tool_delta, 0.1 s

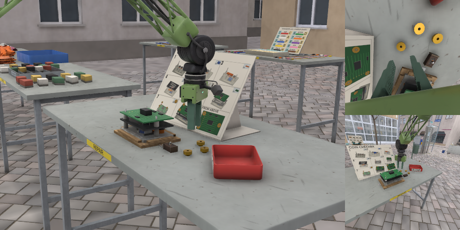R 68 339 1219, -1 100 0, -40 0 -91, 37. Base. Camera 1245, 0 24 97, 100 0 0

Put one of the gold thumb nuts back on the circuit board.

R521501525500501483500
